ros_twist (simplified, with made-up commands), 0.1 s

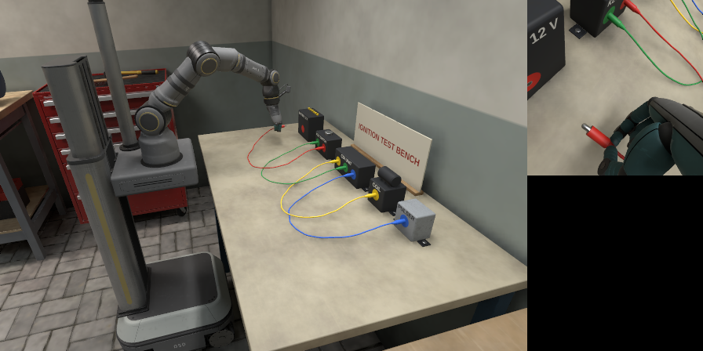R 536 112 53, 13 49 -86, -8 -86 -51, 0, tips 14 30 90, 16 44 92, 6 38 53. Base. Camera 155 -1143 535, 21 85 -47, 97 -26 -3

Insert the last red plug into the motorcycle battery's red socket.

twist: {linear: {x: 0.098, y: -0.002, z: -0.035}, angular: {x: 0.00, y: 0.00, z: 0.00}}
gripper: {position: 0.000}
thumb: {thumb_x: 0.000, thumb_y: 0.000, thumb_z: 0.000}
index: {index_x: 0.000, index_y: 0.000, index_z: 0.000}
middle: {middle_x: 0.000, middle_y: 0.000, middle_z: 0.000}
cmd_vel: {linear: {x: 0.000, y: 0.000}, angular: {z: 0.00}}
